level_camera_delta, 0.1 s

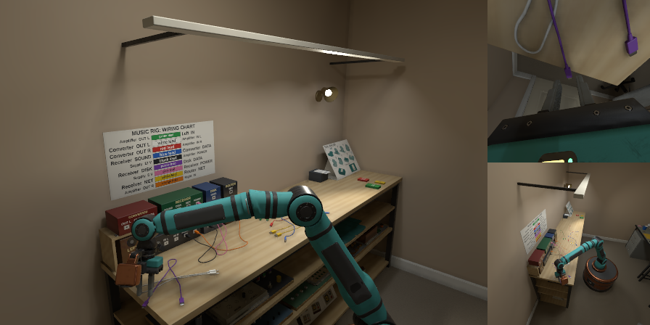R -354 685 931, -3 97 -25, 99 0 -14, 29. Camera 733, 0 24 97, 100 1 0

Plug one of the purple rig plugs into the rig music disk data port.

R501503499
